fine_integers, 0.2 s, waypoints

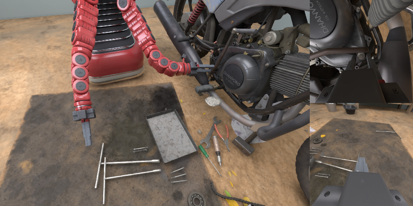R 800 -219 203, 84 -9 -53, -10 -99 0, 0. L 594 498 268, 20 98 -6, -32 0 -95, 32. Camera 1141 -82 794, -59 26 -77, 35 93 4
80031,-21899,20340,27058,-1451,14945,0,59420,49771,26752,-15806,4174,918,3237

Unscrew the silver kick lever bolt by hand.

80062,-21791,20372,27094,-1394,14889,23,59612,49759,27100,-15583,8059,4912,37
